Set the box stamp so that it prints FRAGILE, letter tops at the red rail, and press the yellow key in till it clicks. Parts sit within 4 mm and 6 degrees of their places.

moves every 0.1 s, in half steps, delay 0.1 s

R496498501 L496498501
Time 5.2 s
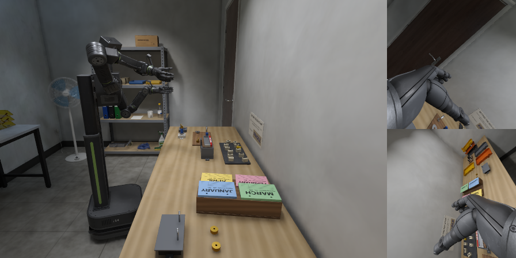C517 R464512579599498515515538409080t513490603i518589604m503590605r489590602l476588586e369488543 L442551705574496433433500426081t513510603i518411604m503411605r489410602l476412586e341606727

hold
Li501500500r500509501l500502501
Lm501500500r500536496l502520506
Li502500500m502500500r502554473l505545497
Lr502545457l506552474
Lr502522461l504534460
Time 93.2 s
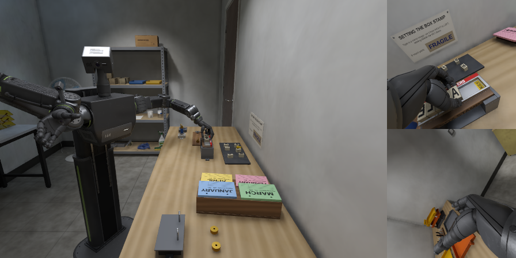C517 R410539381577499437442538428080t513490603i518589604m503590605r489590602l476588586e320513427 L518614569502595468400502499028t513482605i520442606m506441605r492466551l482466547e441565637

Lt500501500i500499500m500499500
L498498499t500502500i500498500m500498500
L498490501t500503500i500497500m500497500
L498480501t500501500i500498500m500498500
L498462501r500500502l500500501
L499450498500502500500t500499500l500501502
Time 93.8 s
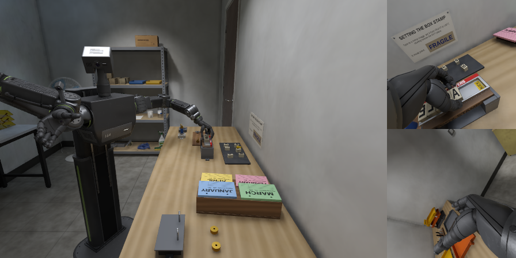C517 R410539381577499437442538428080t513490603i518589604m503590605r489590602l476588586e320513427 L518613569502595468400502499033t513485605i520439606m506439605r492466551l482466547e440565637

L507454494501510498500l501501502
L516468489503518497500r500500502l501501502
L529482485507530494500t500499500m499500500
L536492481509538493500r500500502l500500501
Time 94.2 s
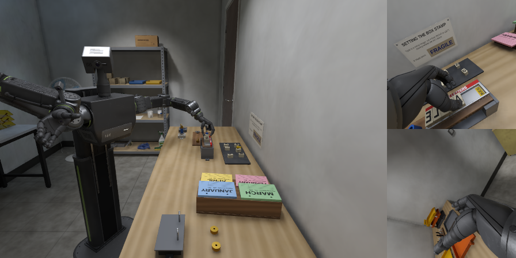C517 R410539381577499437442538428080t513490603i518589604m503590605r489590602l476588586e320513427 L519607569502595468400503503033t513484605i520439606m506439605r492466553l482467549e441565636

L541496478509544493500l500500501
L543496475510548491500
L545496475510548491500
L545498475510548491500
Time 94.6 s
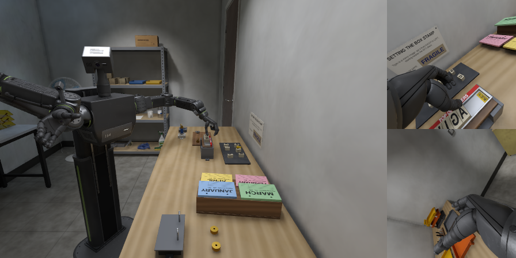C517 R410539381577499437442538428080t513490603i518589604m503590605r489590602l476588586e320513427 L526606566498596473403505525032t513483605i520439606m505439605r492466555l482467550e448563634

L545498475510548491500
L545498475510550491500
L543498475510550491500
L543500475510550491500
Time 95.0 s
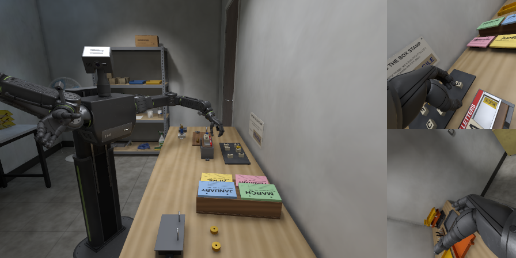C517 R410539381577499437442538428080t513490603i518589604m503590605r489590602l476588586e320513427 L533606562495598479414507550032t513483605i520439606m505439605r492466555l482467550e456560629

L543504475510548491500
L545510475510548491500
L544520473510548491500e558488440
L544530473510550491500e560490433
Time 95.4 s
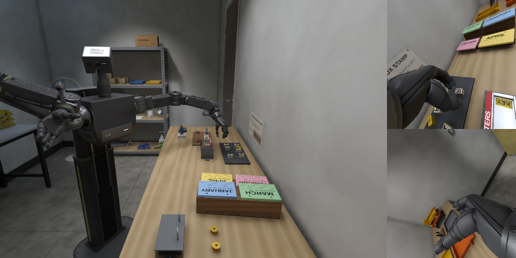C517 R410539381577499437442538428080t513490603i518589604m503590605r489590602l476588586e320513427 L540607558495599486430506571032t513483605i520439606m505439605r492466555l482467550e465558622

L543536475510550491500
L543540475510550491500
L543542475510548491500
L542544473510548491500
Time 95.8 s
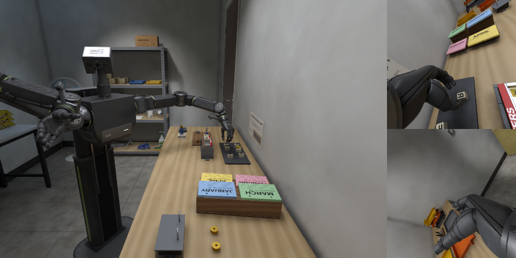C517 R410539381577499437442538428080t513490603i518589604m503590605r489590602l476588586e320513427 L547612554495600493452504588032t513483605i520439606m505439605r492466555l482467550e475558611

L538544474508544491500
L533544478506540492500
L522542483505530494500
L514536490503520495500
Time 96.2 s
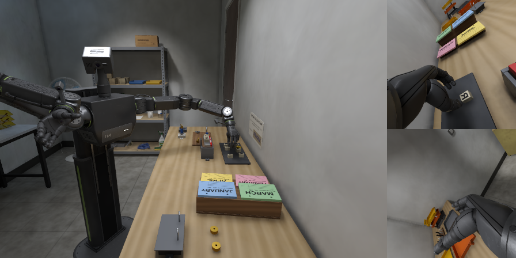C517 R410539381577499437442538428080t513490603i518589604m503590605r489590602l476588586e320513427 L554619551498600498475501597032t513483605i520439606m505439605r492466555l482467550e483561597

L505526494
L502516499501504498500
L498508501
hold
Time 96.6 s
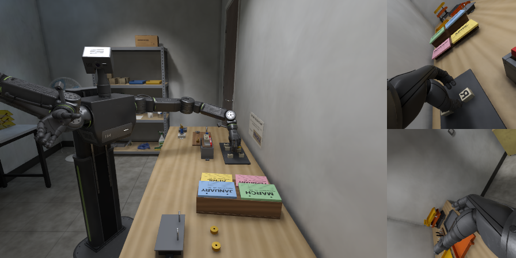C517 R410539381577499437442538428080t513490603i518589604m503590605r489590602l476588586e320513427 L556624550500600499484501599032t513483605i520439606m505439605r492466555l482467550e485565591

hold
L498500501
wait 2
L494504500
L487512499
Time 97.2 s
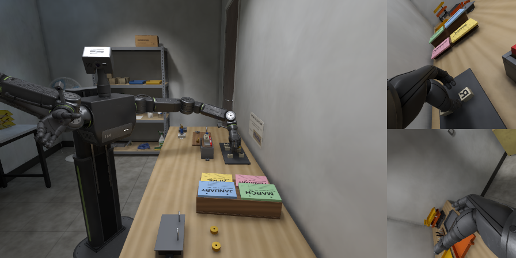C517 R410539381577499437442538428080t513490603i518589604m503590605r489590602l476588586e320513427 L556625550500600500484500599032t513483605i520439606m505439605r492466555l482467550e485565591

L483530499
L483544499t500496500i500504500m500503500
L487544499t500494500i500506500m500505500
L492534500t500494500i500507500
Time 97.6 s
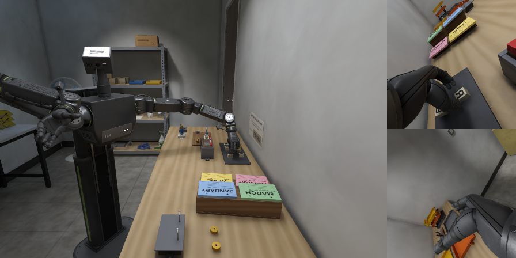C517 R410539381577499437442538428080t513490603i518589604m503590605r489590602l476588586e320513427 L554629549500600500484500599031t513483605i520439606m505439605r492466555l482467550e485567592

Lt500494500m500505500
Lt500496499i500503499m500502500
L498502501t501489497i499506498m500505498r500500498l500500498
Lt501485495i499508497m500506497l501500498
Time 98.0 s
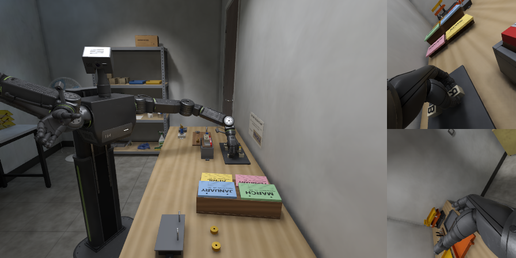C517 R410539381577499437442538428080t513490603i518589604m503590605r489590602l476588586e320513427 L554633549500600500484500599018t513476605i520446606m505445605r492466555l482467550e484569592

Lt501488496i499507498m500505498r500500498
Lr500500498l501500498
L498492501r500500498
L498484501t501488496i499507498m500505498r500500498l500500498
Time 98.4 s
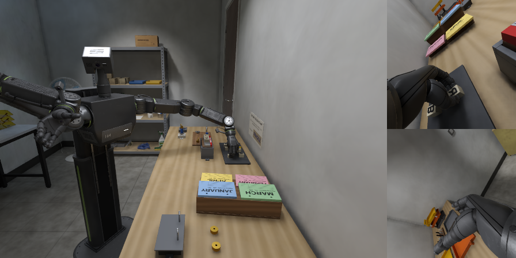C517 R410539381577499437442538428080t513490603i518589604m503590605r489590602l476588586e320513427 L554633549500600500484500599016t513474604i520447605m505446604r492466553l483467548e484569592

L498468501i499508498r500500498l500500498e501478504
L498456501
L498456501m500506498r500500498l500500498
L496464501r500500498
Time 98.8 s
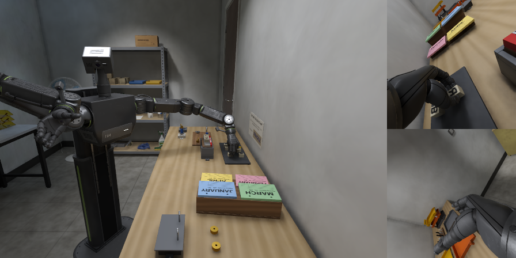C517 R410539381577499436442538428080t513490603i518589604m503590605r489590602l476588586e320513427 L554630549500600500484500599016t513474604i520447605m505446604r492466551l482467546e484566593

Ll500499498
L498488501501500502500t502488497i499507498m499505498r500499498
hold
Ll500499499
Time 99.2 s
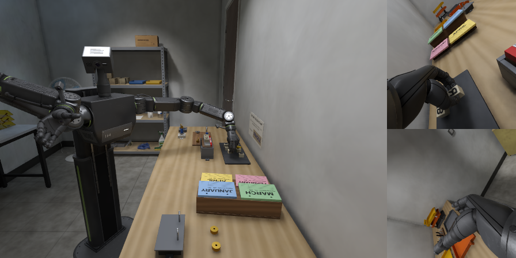C517 R410539381577499437442538428080t513490603i518589604m503590605r489590602l476588586e320513427 L554626549500600500484500599016t513475604i520447605m506446604r492466548l482466544e484564594

Lt502489497i498506498m500504499r499499499
Lt501490497
Lt501491498i499505499m500503499l500499500
L498498501500498500500t501492498r500499500
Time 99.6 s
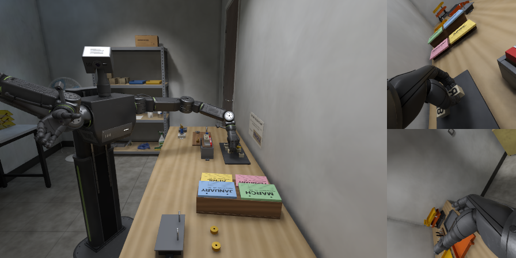C517 R410539381577499437442538428080t513490603i518589604m503590605r489590602l476588586e320513427 L554625549499600500484500599016t513475604i520447605m505446605r491465547l482466543e484564594

L498498501499494498500
L496498501499482498500t501493498m500502499
L496498501499472498500t501494498i499504498
L496498501500460500500t501494499i499504499
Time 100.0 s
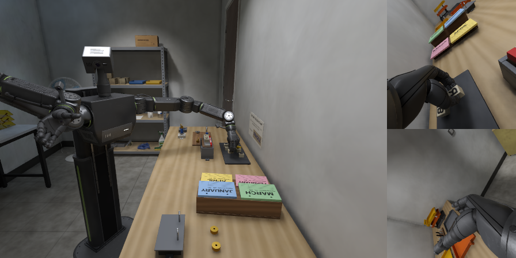C517 R410539381577499437442538428080t513490603i518589604m503590605r489590602l476588586e320513427 L554625549500600500480500598016t513475604i520447606m505446605r491464547l482465543e484564595

L496498501500454500500r500501501l501501501
L498498501498450501500t501491498i499505499m500503499
L496498501498450499500t501490497i499506498
Re502500499 L498498501498448499500m500504499r500499499l500499499e488474524
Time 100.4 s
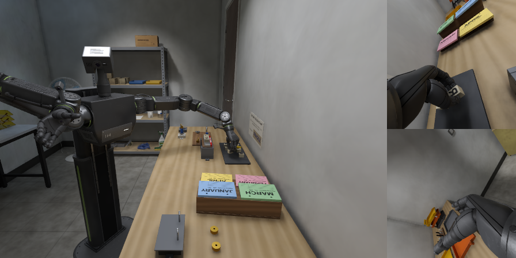C517 R410539381577499437442538428080t513490603i518589604m503590605r489590602l476588586e320513427 L554625549500600500459500591017t513475605i520447606m505446605r492465548l482466544e481562601

L496498501498448499500t501492498m500503499
L496498501498448499500t501493499i500505499
L496496501498448499500t501493498l500500501e492482515
Re501506496 L496496499500448500500r500500501
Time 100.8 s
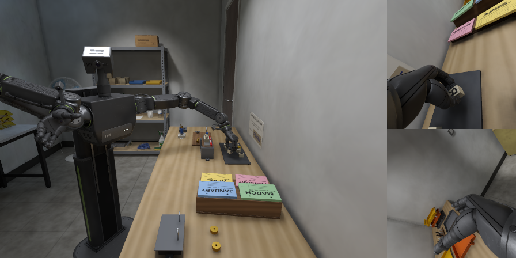C517 R410539381577499437442538428080t513490603i518589604m503590605r489590602l476588586e320513427 L554626550500600499435501576016t513475604i520447605m505446605r492464547l482465543e479558604

L498496499500448500500t501493499i499504499m500502500l500501501e496496507
L498498501500448500500t501495499r500501501
L498498501498448499500r500501501l501501501
L499498502498446499500t501496499i500503499m500501499r500501502
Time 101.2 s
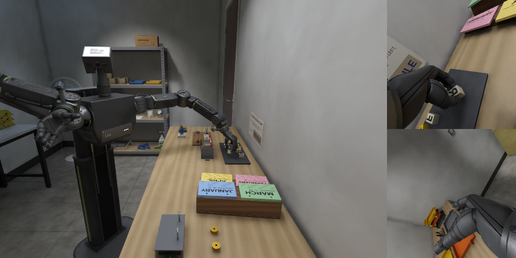C517 R410539381577499437442538428080t513490603i518589604m503590605r489590602l476588586e320514427 L553625549500600500417500555017t513475605i520447606m505446605r492464548l482465544e478556606

L498498501498446499500l501501502
L498498501499446498500t500497499i500502499r500501502
L498498501499448498500r500501502l500500502
L498498501499448498500t501496499m500501500l500500502
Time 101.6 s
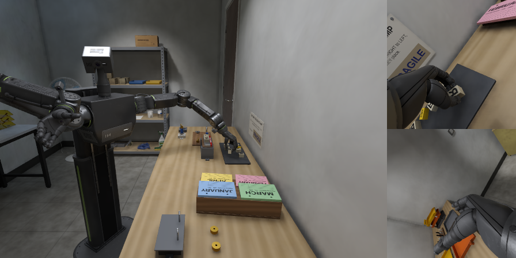C517 R410539381577499437442538428080t513490603i518589604m503590605r489590602l476588586e320514426 L553625550501600499404501529017t513476605i520447605m505446605r492465550l482466546e478556605

L498500501499448498500t501492498i499504499m500502499l500500501
L498504501498448499500t501490497i499505499m500504499r500499499l500500499
L498508501499446498500t501489497i499506499r500500498e516498468
L498512501500448500500l500499498e519500463
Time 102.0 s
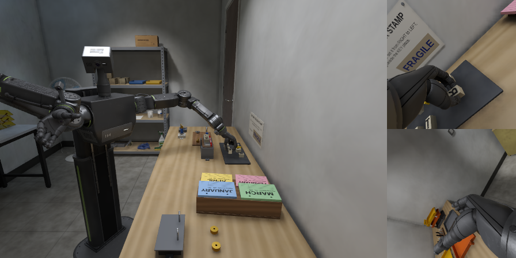C517 R410539381577499437442538428080t513490603i518589604m503590605r489590602l476588586e320514426 L553626550502600499400502501016t513475604i520447605m505446605r492466552l482466547e480556603

L498512501500448500500t501491498r500500498e518498462
L498512501500448500500t501492498r500499498l500499498
L496514501499448498500t501493498i499505498m499503499
L496514501499450498500t501494499i500504499
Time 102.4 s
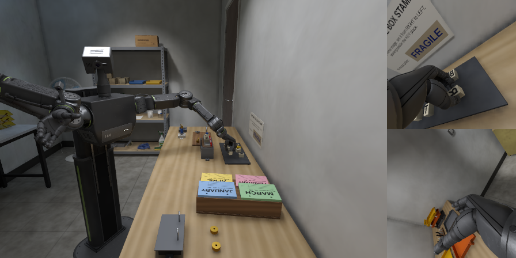C517 R410539381577499437442538428080t513490603i518589604m503590605r489590602l476588586e320514427 L553628550502600499404502473016t513475604i520447606m506446605r492466549l482465545e483556597

L496514501499456498500t501495499i500503499m500502500l501500500
L498514501500468500500r500500501l501501501
L498514501500480500500m500501500
L499512502t501496499r500500502l500501502
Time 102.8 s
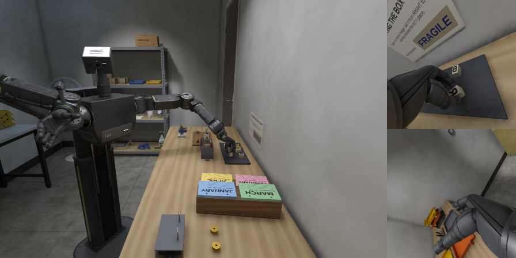C517 R410539381577499437442538428080t513490603i518589604m503590605r489590602l476588586e320514427 L553630550503600499413502450017t513476605i520447606m505446605r492465548l482465544e485557592

L498512501i499502499
L499508502500498500500t500497499m500501499r500500502l500500502
L498506501
Lt500495499i500503499
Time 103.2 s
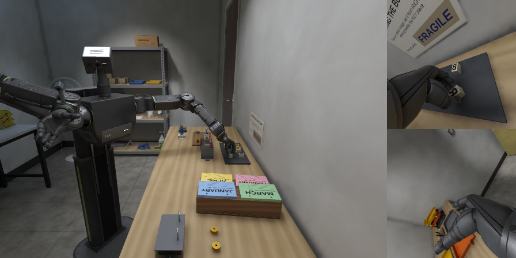C517 R410539381577499437442538428080t513490603i518589604m503590605r489590602l476588586e320514427 L553632550503600499415502447017t513476604i520446605m505446605r492465551l482466546e486558591

L498500501t501491498i500505499m500503499
Lt501488497i499506499m500505499r499500498l500500498
Lm500505498
Lt501490497
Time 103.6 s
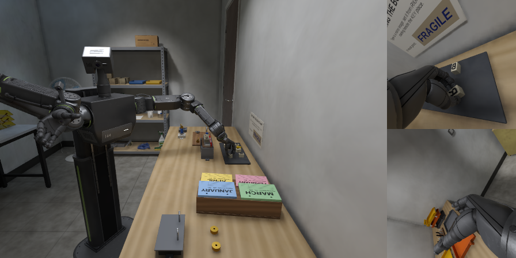C517 R410539381577499437442538428080t513490603i518589604m503590605r489590602l476588586e320514427 L553633550503600499416502447016t513475604i520447605m505446605r492465551l482466546e486559590

Lt501492498i499505498m500503498r500499498l500499498
Lt501495499i500503499m500502499
L498500501t500498500i500501500m500501500r501500500l501500500
Lt500501500i500499500m500500501r500501501l500500501
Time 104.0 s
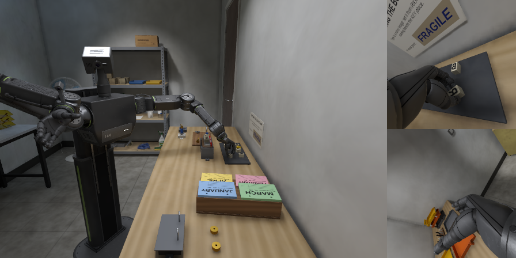C517 R410539381577499437442538428080t513490603i518589604m503590605r489590602l476588586e320514427 L553633550503600499416502447016t513475604i520447605m506446605r491464548l482465544e486559590

Li500499500m500499500
Lt500499500i499500500m500500499l500500501
L499490502t500500499i500499500m500499500
L499478502500502500500t500503500i500496500m500496500
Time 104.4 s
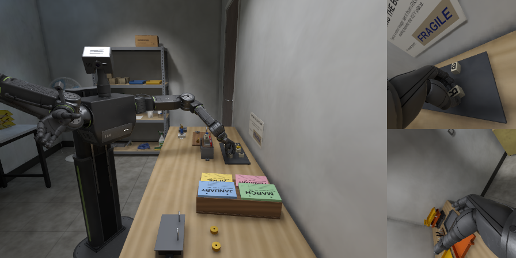C517 R410539381577499437442538428080t513490603i518589604m503590605r489590602l476588586e320514427 L553633550503600499416502447019t513477605i520445606m506445605r491465549l481466545e486559590

L499458502498508501500t500511500i500490500m500491501r500500502l500501502
L499446502496516501500t500512500i500489500m500489500r500500503l500501503e489472526
L501452502494528502500t500508500m500492500r500500503e487478533
L501466502492538502500r500500503l501501502
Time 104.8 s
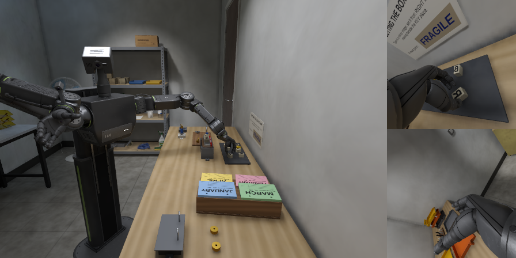C517 R410539381577499437442538428080t513490603i518589604m503590605r489590602l476588586e320514427 L553628550502600499414501449035t513485605i520437606m506437605r491466551l481467547e485557593

L503482503490546503500l501501502
L504492505490548503500r500500502l501500501
L504496505490550503500l500500501
L503498503490550503500
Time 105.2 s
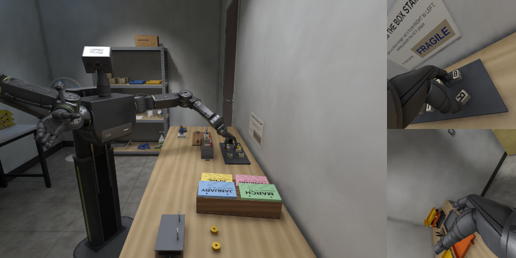C517 R410539381577499437442538428080t513490603i518589604m503590605r489590602l476588586e320514427 L553624550500600494405498470042t513488604i520433606m506433605r492466554l482468549e482555599

L503498503488552503500r500501501
L503498503488552501500
L503498503488552501500
L504498505488550501500
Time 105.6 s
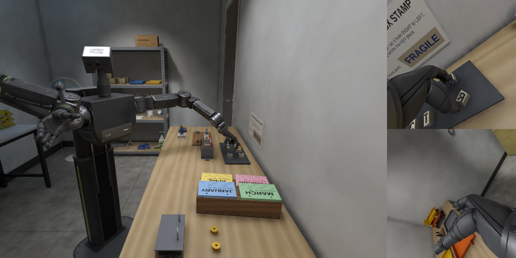C517 R410539381577499437442538428080t513490603i518589604m503590605r489590602l476588586e320514426 L554624550495599489400495497042t513488604i520433606m506433605r492466555l482467550e479556604

L505496503490550501500
L505496503490550501500
L503498503490552503500
L503498503490552503500
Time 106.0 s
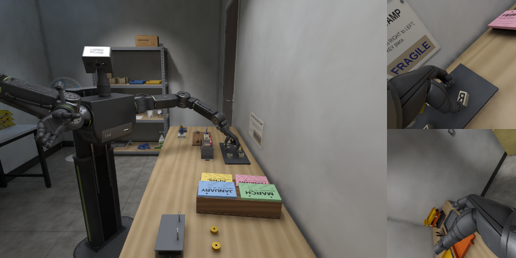C517 R410539381577499437442538428080t513490603i518589604m503590605r489590602l476588586e320514426 L555624551491598485403494525042t513488604i520433606m506433605r492467555l482467550e478558606

L503498503488552503500
L505498503488552501500
L502498501488552501500
L502498501488552501500
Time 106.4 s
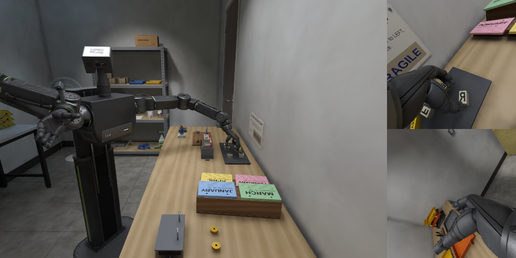C517 R410539381577499437442538428080t513490603i518589604m503590605r489590602l476588586e320514426 L555624551484597484414494550042t513488604i520433606m506433605r492467555l482467550e479561604

L502498499488552501500
L502498501488552501500
L502498501490550503500
L502498501492544502500
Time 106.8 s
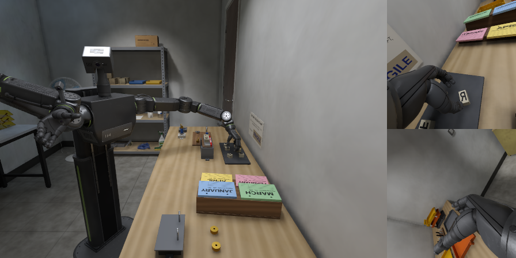C517 R410539381577499437442538428080t513490603i518589604m503590605r489590602l476588586e320514427 L556624551478596483431497573042t513488604i520433606m506433605r492467555l482467550e482566599

L500498500494534502500
L498500499496522501500
hold
L496498499498506501500
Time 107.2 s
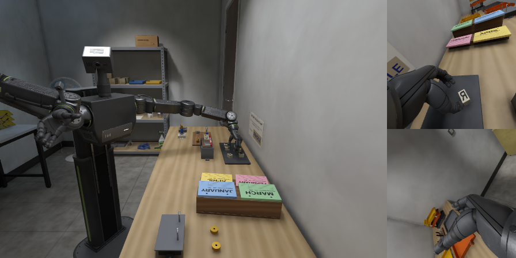C517 R410539381577499437442538428080t513490603i518589604m503590605r489590602l476588586e320514427 L556624552474595484447499585042t513488604i520433606m506433605r492467555l482467550e486569588

hold
L498498501
hold
hold
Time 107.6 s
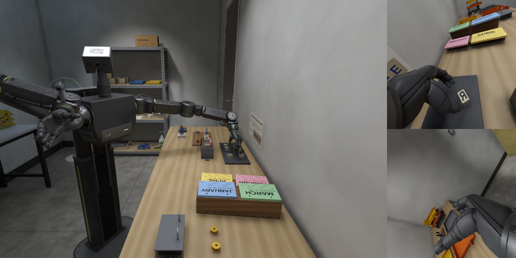C517 R410539381577499437442538428080t513490603i518589604m503590605r489590602l476588586e320514427 L556624551473595484450500586042t513488604i520433606m506433605r492467555l482467550e486570586

hold
L493504498499498498500
L486514496501496498500
L481530493e492500529
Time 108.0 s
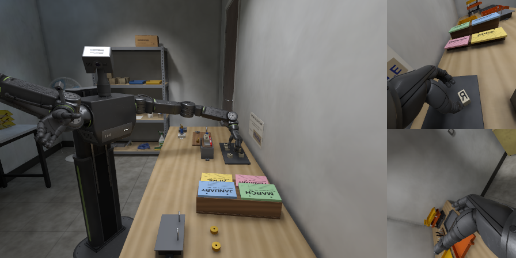C517 R410539381577499437442538428080t513490603i518589604m503590605r489590602l476588586e320514427 L556624551473595484450500586042t513488604i520433606m506433605r492467555l482467550e486570586

L481542493500496500500t500497500i500503500m500503500
L486542494t500495500i500505500m500505500
L491534496500498500500i500506500
L493520498t500495500i500506500m500505500
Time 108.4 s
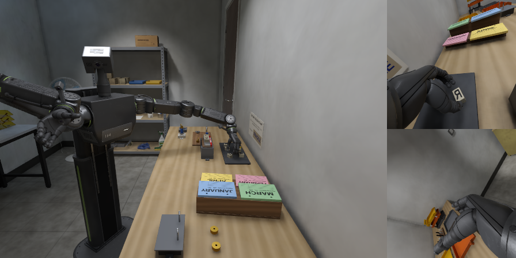C517 R410539381577499437442538428080t513490603i518589604m503590605r489590602l476588586e320514427 L554630550474595484448500585038t513486605i520436606m506436605r492467555l482467550e485571590

Lt500496500m500504500
L496502501t500496499i500503499m500502499
Lt501488497i499507498m499505498r500500498l501499499
Lt501483495i499510497m499508497l501500498
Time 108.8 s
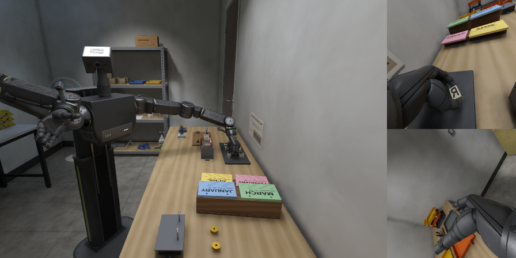C517 R410539381577499437442538428080t513490603i518589604m503590605r489590602l476588586e320514427 L553633550474595484448500585028t513481604i520441606m506440605r492467555l482467550e485572590

Lt501484496i499509498r500500497
L498490501i499509498l501500498
L498480501r500500498l501500498
L498460501t501487497i499508498m500506499r500500498
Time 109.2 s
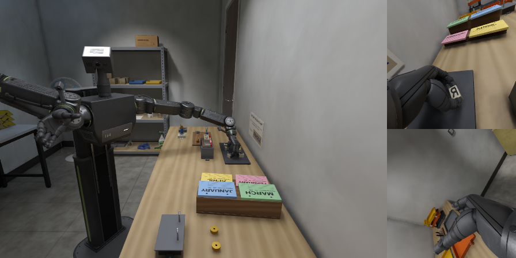C517 R410539381577499437442538428080t513490603i518589604m503590605r489590602l476588586e320514427 L554633550474595484448500585025t513480604i520442605m505442604r492467553l483467548e485572590

L498446501t501488497i500507498m500505499r500500498l500500498
L498444499t501489498i500507499r500500498l500500498
L496456499t501490498i500506499m500504499r500500498
L498472501t501491498r500500498l500499498
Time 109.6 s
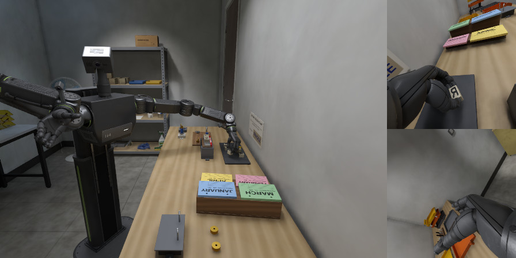C517 R410539381577499437442538428080t513490603i518589604m503590605r489590602l476588586e320514427 L554626550474595484448500585026t513480604i520442605m505442605r492467551l482467545e484569592

Lt501492498i499505499m500503499r500499498
Lt501493499i499504499m500502499
Lt501494499i499503499l500499500
Lr500498500
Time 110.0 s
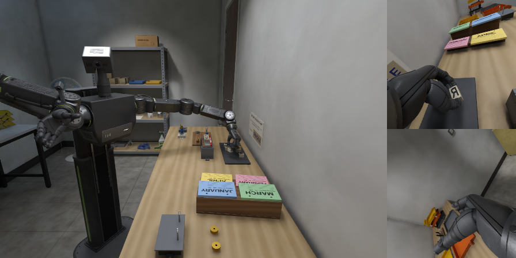C517 R410539381577499437442538428080t513490603i518589604m503590605r489590602l476588586e320514427 L554623550474595484447500585026t513481604i520442605m505441605r492466548l482466543e484567593

Lm500502500
L496496501t500492498i500505499
L496488501m500503499r499499499
L494474502500498500500t500491498i500506499m500504499l500500499
